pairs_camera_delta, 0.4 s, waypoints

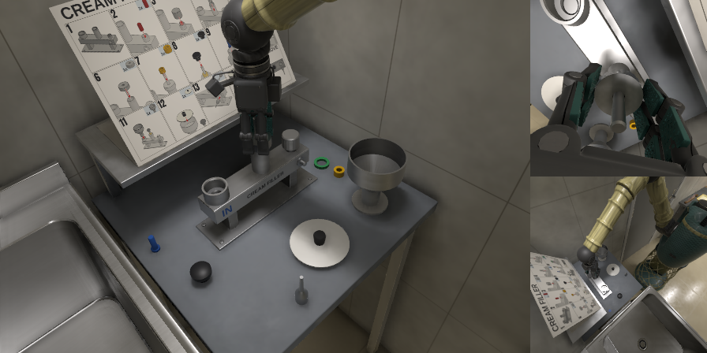R -14 -80 785, 6 73 68, 15 -68 71, 52. Camera 666, -7 -72 -69

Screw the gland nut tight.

position x=+0 y=+2 z=+1 rotation rx=+3.8 ry=+36.3 rz=+34.7 grip=-6
